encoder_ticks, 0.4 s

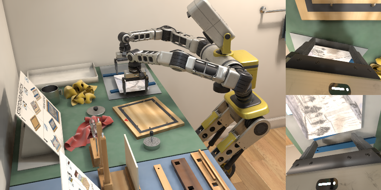R joints 102 62 -97 79 -82 94 -73, 486 -396 45, -1 6 -100, 100 0 -1, 110. L joints 111 -16 -118 50 -50 77 -34, 486 -120 45, 0 -6 -100, 100 0 0, 110. Torso joints 226. Base. Camera 797 1600 933, -18 -87 -47, -98 22 -3
3206,2748,945,2946,1119,3113,1222,110,3312,1867,704,2612,1477,2921,1664,110,226,0,0,2048

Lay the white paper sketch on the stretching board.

3207,2745,932,2962,1123,3098,1240,110,3297,1845,704,2580,1474,2926,1661,110,226,0,0,2048
